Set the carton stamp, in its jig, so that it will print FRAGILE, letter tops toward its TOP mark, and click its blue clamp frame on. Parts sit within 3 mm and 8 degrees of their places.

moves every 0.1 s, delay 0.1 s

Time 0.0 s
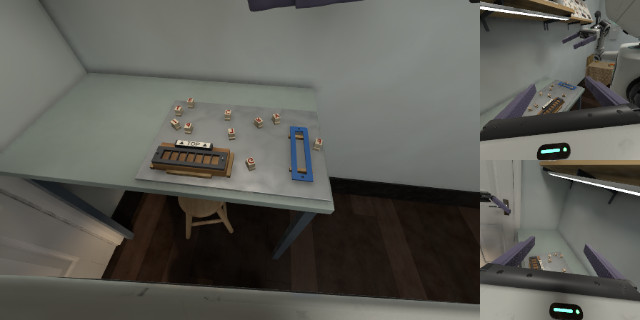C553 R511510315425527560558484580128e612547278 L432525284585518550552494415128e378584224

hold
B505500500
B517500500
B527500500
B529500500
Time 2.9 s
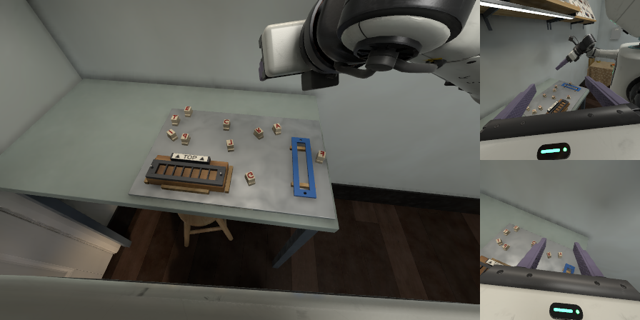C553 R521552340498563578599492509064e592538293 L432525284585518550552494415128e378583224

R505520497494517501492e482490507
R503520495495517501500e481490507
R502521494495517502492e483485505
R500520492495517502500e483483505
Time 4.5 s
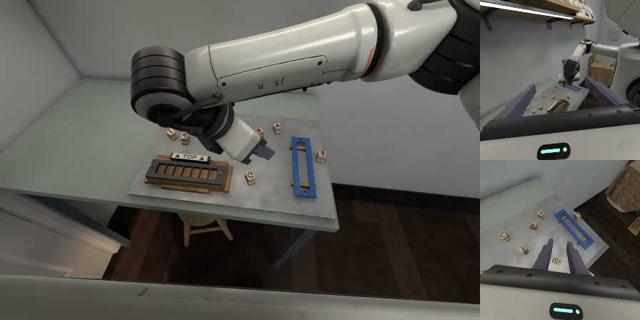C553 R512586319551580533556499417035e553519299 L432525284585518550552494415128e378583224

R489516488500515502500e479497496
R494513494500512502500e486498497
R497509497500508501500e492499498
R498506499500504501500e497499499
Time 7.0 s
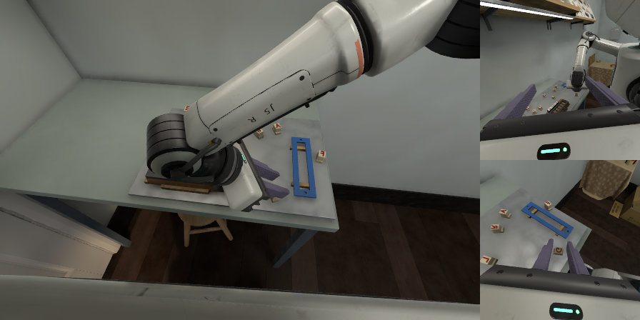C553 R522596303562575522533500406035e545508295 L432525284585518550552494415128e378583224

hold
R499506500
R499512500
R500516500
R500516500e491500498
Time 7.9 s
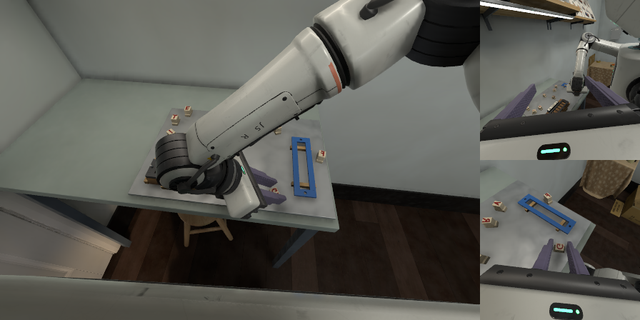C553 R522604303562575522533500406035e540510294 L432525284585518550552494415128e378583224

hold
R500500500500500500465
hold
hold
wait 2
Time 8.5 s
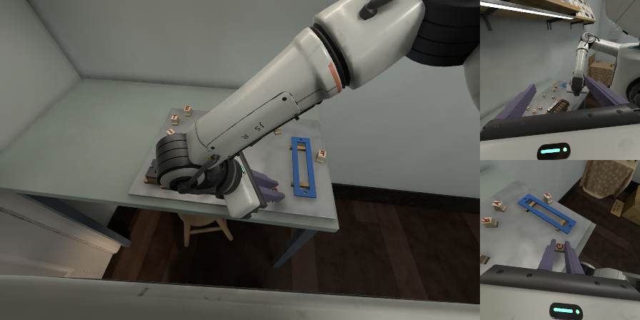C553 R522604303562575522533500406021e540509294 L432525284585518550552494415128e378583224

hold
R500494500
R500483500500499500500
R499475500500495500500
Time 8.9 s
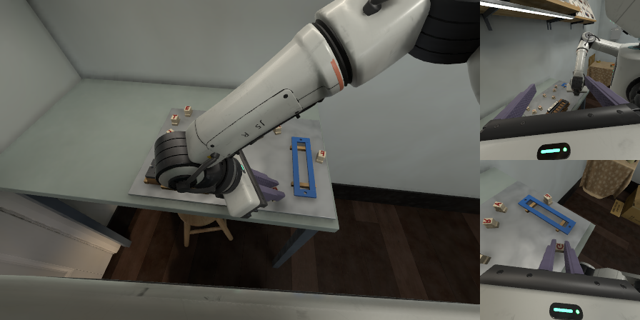C553 R522602303562575522534500406021e541509294 L432525284585518550552494415128e378583224

R499475501499489500500
R498478502499484500500
R496482502499482500500
R494485502499481500500
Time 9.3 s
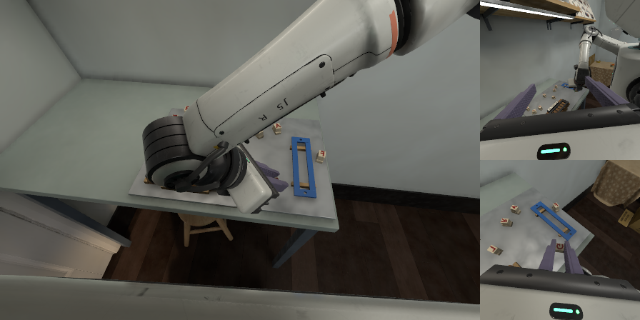C553 R521592304556576533551500414021e545501292 L432525284585518550552494415128e378583224

R492486503499481500500
R490488504499481500500
R488490504499482500500
R487492504499482500500
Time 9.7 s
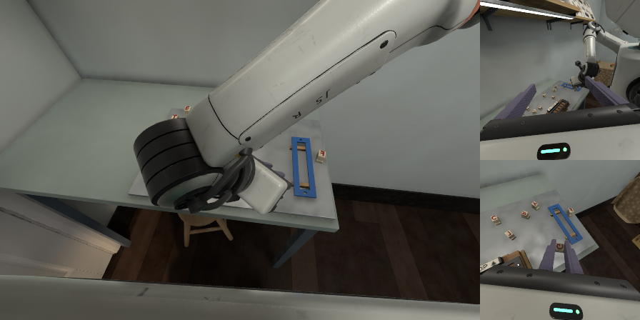C553 R517586305544577546573499432021e549495289 L432525284585518550552494415128e378583224

R485494504499481501500
R484495505499481501500
R484496505499481500500
R484498504499481500500
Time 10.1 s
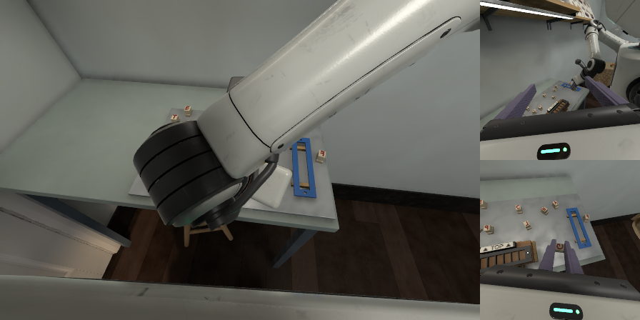C553 R510584307529578556590498456021e552493288 L432525284585518550552494415128e378583224

R483499504499481500500
R483500504499481500500
R483500504499481500500e509498500
R483500504499481500500e510498499
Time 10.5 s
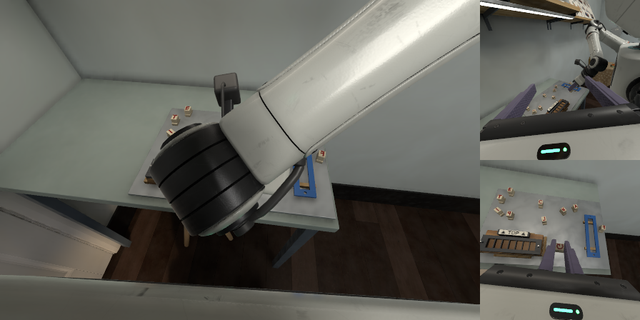C553 R503583309512579561599497484021e556493288 L432525284585518550552494415128e378583224

R484500504499481500500
R484500504499481500500
R483500504500481500500
R483500503500481500500
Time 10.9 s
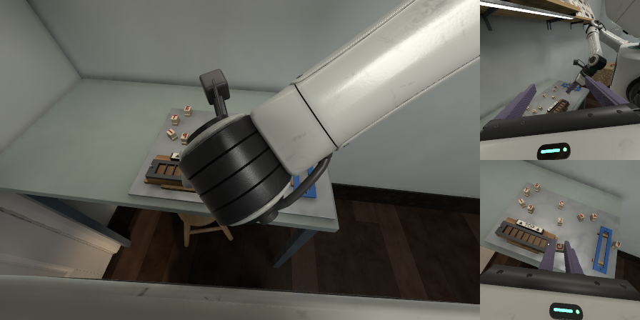C553 R495583311495579561599497513021e561493289 L432525284585518550552494415128e378583224

R483500503499481500500
R483500503499481499500
R483500503499481499500e512502500
R483500503500481500500
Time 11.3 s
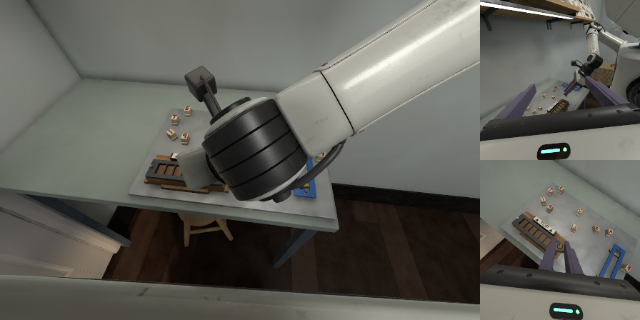C553 R488583312479580556591496541021e567495289 L432525283585518550552494415128e378583224

R484499503500481500500
R484500503499481499500
R484500503499481499500
R484501503500481500500e506504501
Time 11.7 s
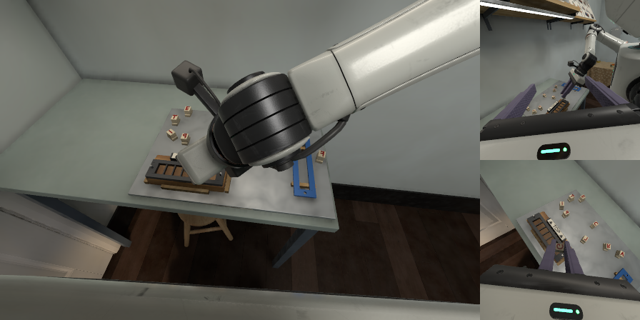C553 R481583313465581547575495566021e572497290 L432525283585518550552494415128e378584224

R484501502500481500500e504503501
R484501502500481499500e502506502
R484502502500481499500
R484503502500481499500
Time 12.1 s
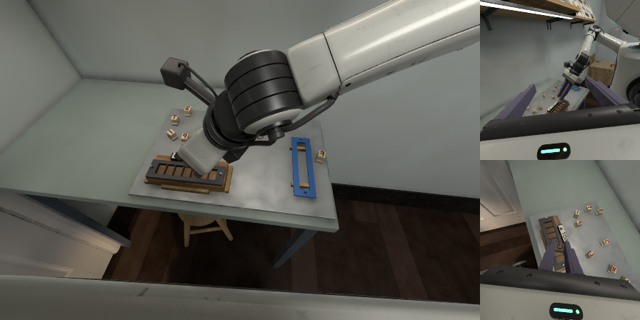C553 R473584315454582535553494584021e574499291 L432525284585518550552494415128e378584224

R485504502500481499500
R486506501500481499500
R488507501501482500500
R491508501501485500500
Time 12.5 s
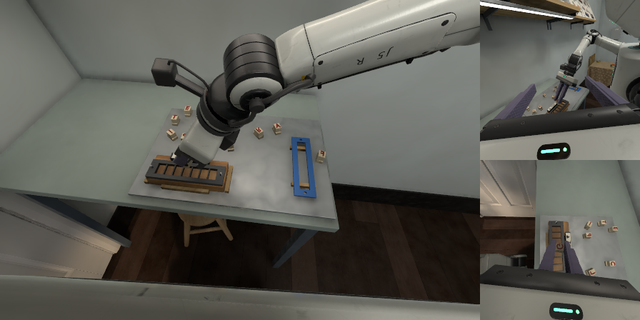C553 R467586315447582520527494596021e573505293 L432525284585518550552494415128e378583224

R494509501500489500500
R496508500500493500500
R499505500
R500503500
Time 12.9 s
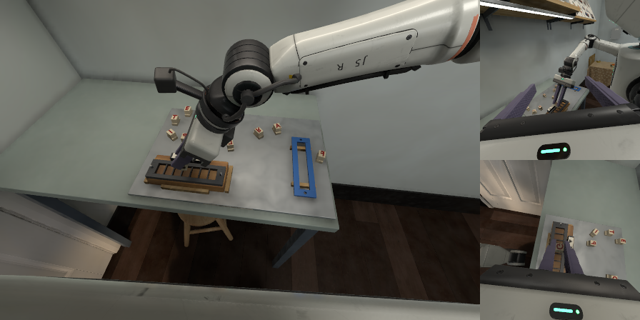C553 R465590316445582512513494599021e573512296 L432525283585518550552494415128e378583224

R500502500500500499500
hold
hold
hold
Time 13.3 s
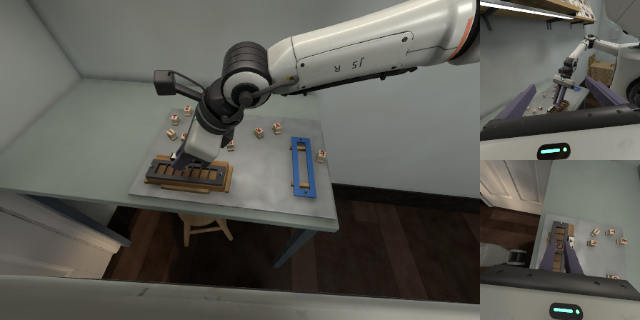C553 R465590316445583512513494599021e573513296 L432525284585518550552494415128e378583224

hold
R500506500
R500512499
R500512499e497502501
R500509500e497501501
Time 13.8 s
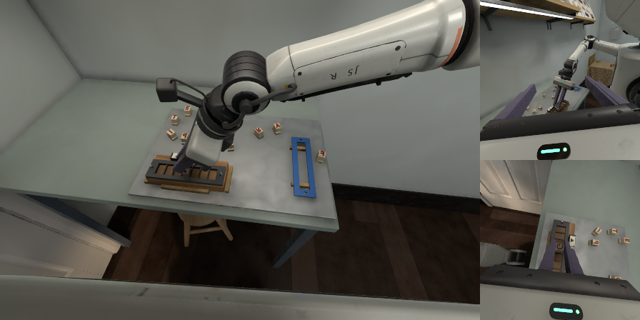C553 R465594315445583512513494599021e572514297 L432525284585518550552494415128e378583224

R500505499e498502501
R500504498e500500500
R499502499500499501500
R498501499499499502500
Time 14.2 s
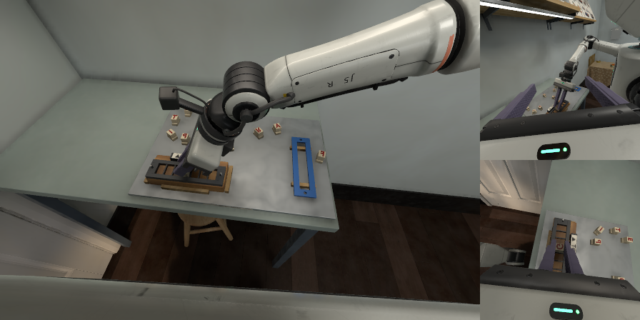C553 R464596315445583513513493599021e571514297 L432525284585518550552494415128e378583224

R499502500498500505500
R500503501497500507500
R502504501497500507500
R502503501497500507500
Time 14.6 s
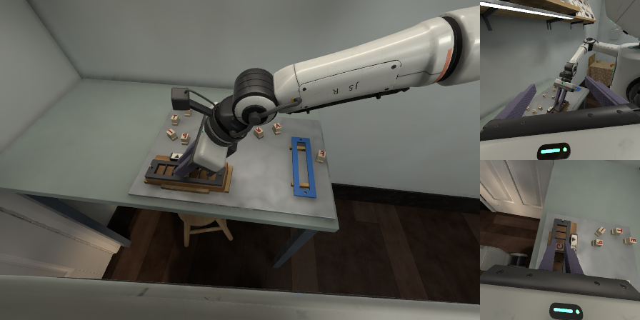C553 R464597315439578510513498599021e575518297 L432525283585518550552494415128e378583224

hold
hold
hold
R500500500500500500510
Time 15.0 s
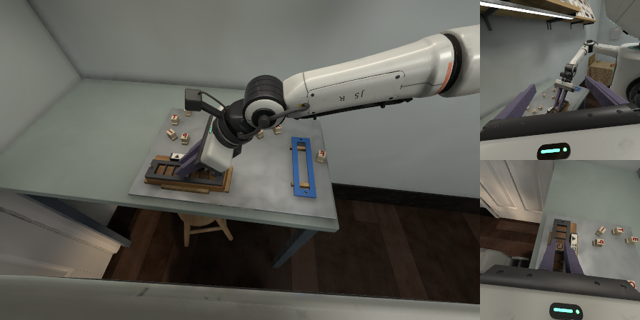C553 R465597315435576508513500599021e579522297 L432525284585518550552494415128e378583224

R501500500500500500507
hold
hold
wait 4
R500487500
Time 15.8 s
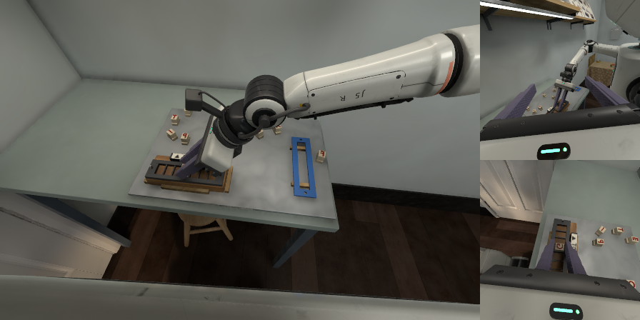C553 R465597315435576508513500599028e579522297 L432525284585518550552494415128e378583224

R502475502500499501500
R515473511500496501500
R529477520500494501503
R538486526500493501500
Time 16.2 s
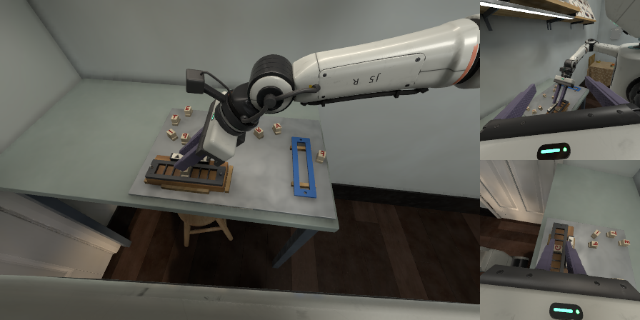C553 R468589317434575507510500599028e583521296 L432525284585518550552494415128e378583224

R541496529500493502504
R542500530500492502500
R543500529500492502500
R542500529500493502500
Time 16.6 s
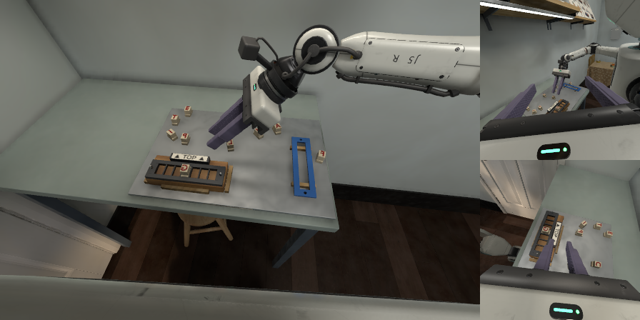C553 R485585330432573500499500600032e595530291 L432525283585518550552494415128e378583224

R542501530500493501503
R542500530500492501500
R542500530500492502500
R542502530500493502500
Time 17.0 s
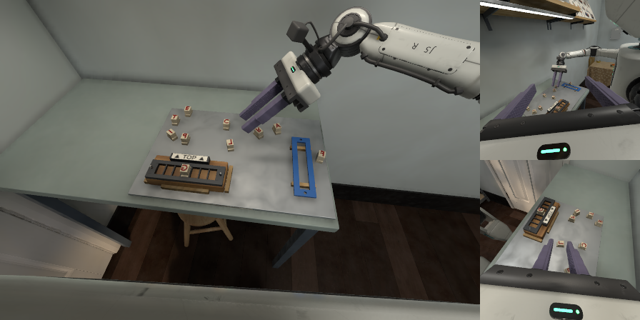C553 R505585342431571491488500599035e599537290 L432525283585518550552494415128e378583224

R541505530500493502500
R536512526500494502500
R528519520500494501500
R515521511500495500500
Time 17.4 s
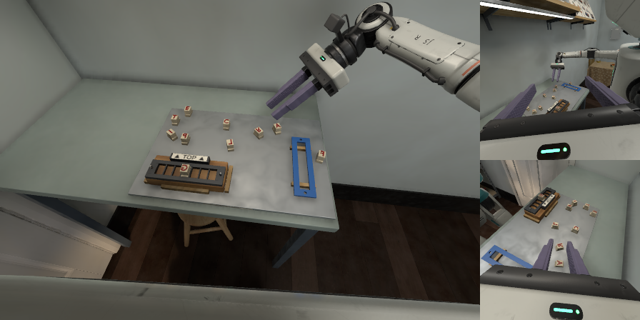C553 R523588355429568483478500597035e591540294 L432525284585518550552494415128e378583224

R504519504500497500500
R500514501
R500507501
R499503500
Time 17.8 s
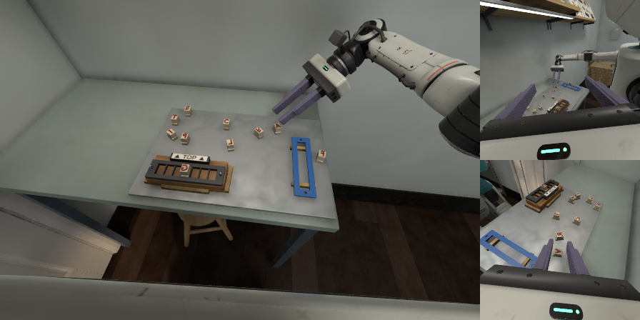C553 R527595357429567479473500596035e582544297 L432525284585518550552494415128e378583224

R499502500
hold
hold
hold
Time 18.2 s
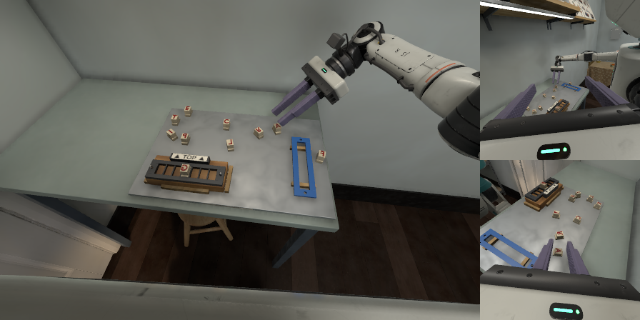C553 R527596357429567480473500596035e582544297 L432525284585518550552494415128e378583224

R500505500
R500511500
R500516499500501500500
R501516500
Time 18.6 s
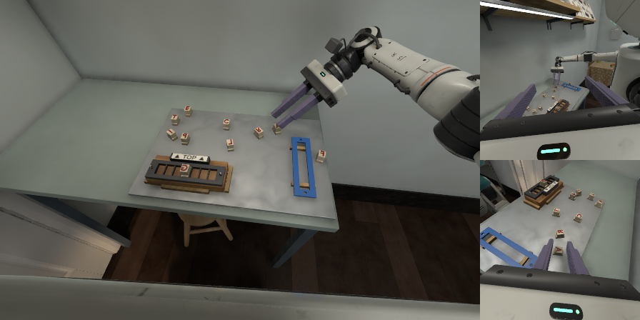C553 R526599357429568480473500596035e581545297 L432525284585518550552494415128e378583224

R501512500
R500507500
R500504500
hold
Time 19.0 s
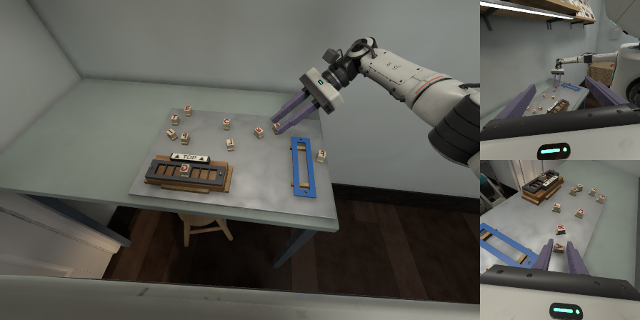C553 R527604357429567480474500596035e581548296 L432525284585518550552494415128e378583224

R500500500
hold
R500500500500500500465
R500500500
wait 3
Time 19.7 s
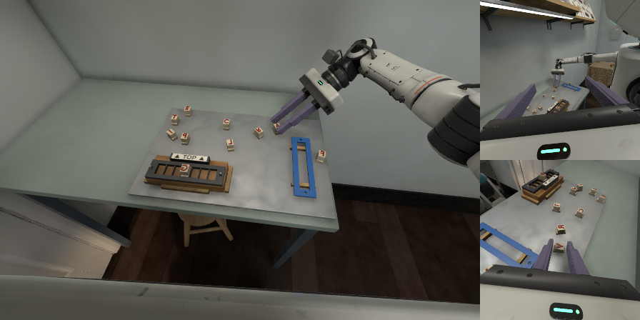C553 R527604357429568480474500596034e581548296 L432525284585518550552494415128e378583224

hold
R500498500
R500489500
R500477499
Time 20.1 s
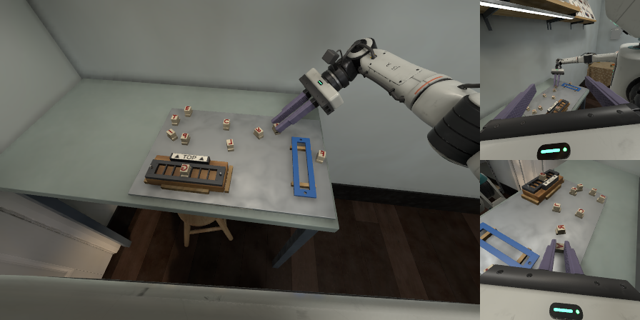C553 R527604357429568480473500596021e581548296 L432525284585518550552494415128e378583224

R497464497501502501500e523482495
R491457493501505502500e533481490
R480463485500507502500e535485486
R470475477500507503500
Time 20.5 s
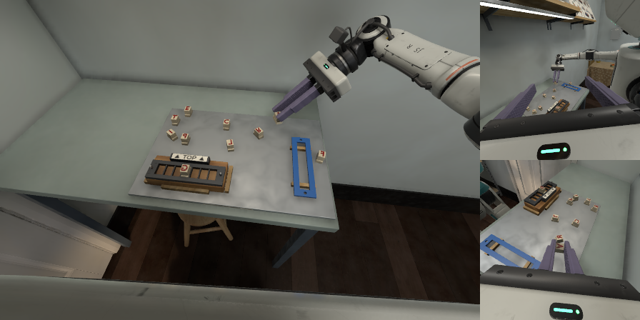C553 R525590356428567484477499597021e591541294 L432525284585518550552494415128e378584224

R463487471501507504500
R459494468501507504500
R458499467500507503500
R458501467500507503500
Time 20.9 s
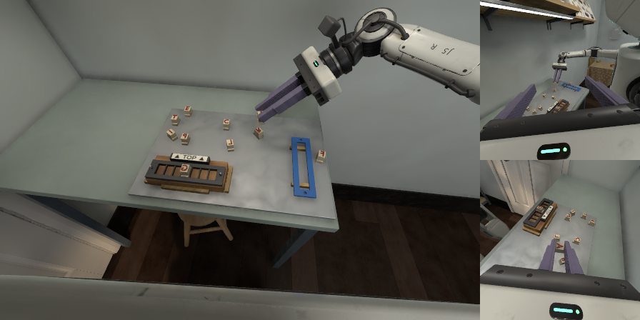C553 R509583344424565493488497599021e603539287 L432525284585518550552494415128e378584224

R458500468501507503500
R458500468502507503500e501488500
R458501468502507502500e496484504
R459501469501507502500e489481508
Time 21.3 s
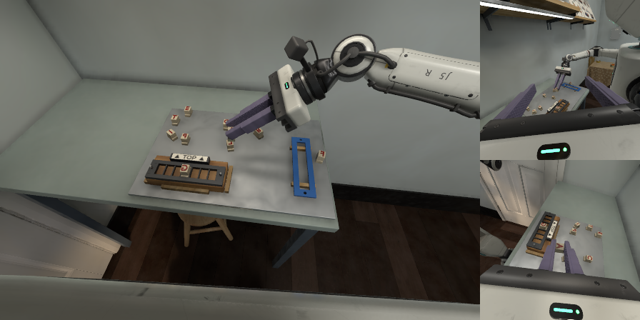C553 R491583330421562503500495600021e605537285 L432525284585518550552494415128e378584224

R463504472501507502500e484476510
R468508475501507502500e478470511
R477512482500505502500e480476509
R487513489500503502500e484491507
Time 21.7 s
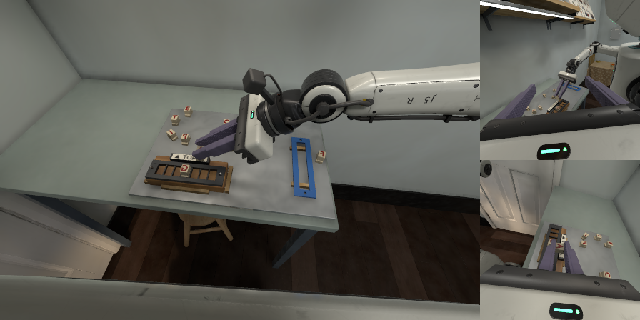C553 R474585318420559513511493599021e598526290 L432525284585518550552494415128e378584224

R495511495e492502504
R499507498
R500503500
R500501501
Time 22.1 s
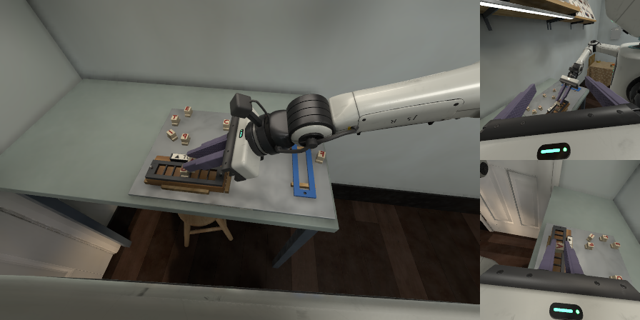C553 R471590314420558515513493599021e594525292 L432526284585518550552494415128e378584224

R500501501
hold
hold
R500506500
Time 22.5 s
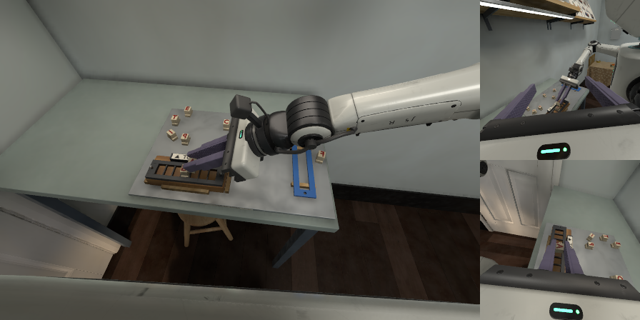C553 R471590315420558515513493599021e594525292 L432525284585518550552494415128e378584224

R500511499
R500511499
R500508500
R500506499
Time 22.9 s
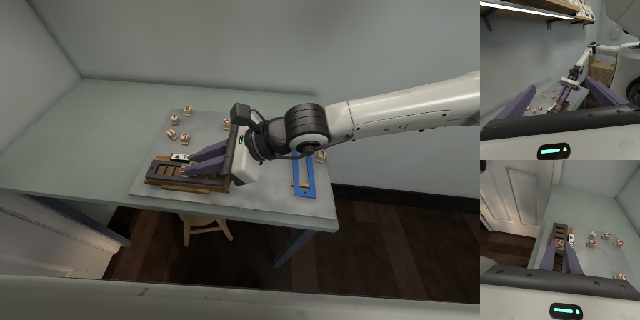C553 R471594314420558515513493599021e594529292 L432525284585518550552494415128e378584224

R500504499
R502502499500500499500
R502502499499500498500
R501503500497500496500e490482503
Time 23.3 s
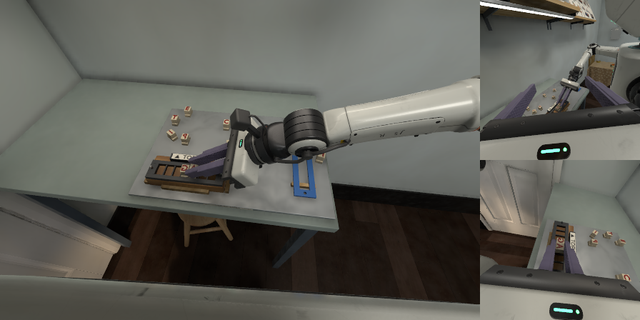C553 R471595314420558515513493599021e594530292 L432525284585518550552494415128e378584224

R499504501495500493500
R498504502495500492500
R498504501496500494500
R499502501498500497500e493496502
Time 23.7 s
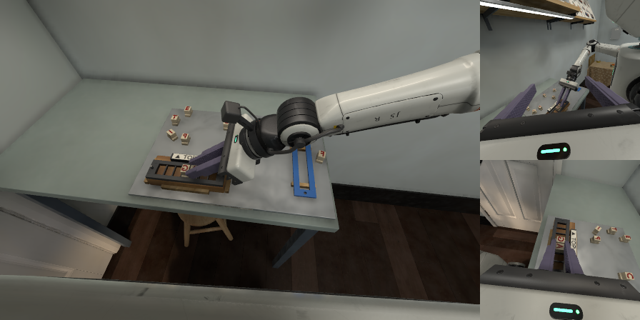C553 R471597314425566511513498599021e589522294 L432525284585518550552494415128e378584224

Re496497501
hold
hold
R500501500500500500510
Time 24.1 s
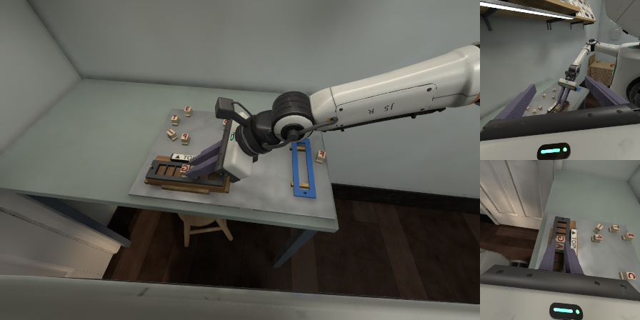C553 R470598314427568510513500599021e587522294 L432526284585518550552494415128e378584224

R500501500500500500507
hold
hold
hold
